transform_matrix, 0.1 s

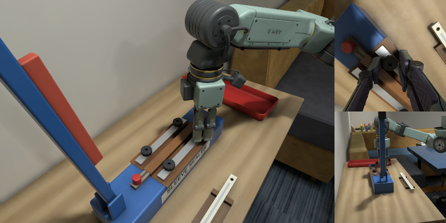R 631 108 95, 0 0 -100, -85 52 0, 30. Base. Camera 394 417 461, 58 -51 -63, -67 -74 -2
matrix: -0.524 -0.852 0.001 0.631 -0.852 0.524 -0.002 0.108 0.001 -0.002 -1.000 0.095; gripper: 0.030
base: 0.000 0.000 0.000

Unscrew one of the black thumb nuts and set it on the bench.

matrix: -0.509 -0.861 0.002 0.630 -0.861 0.509 -0.001 0.108 0.000 -0.002 -1.000 0.094; gripper: 0.035
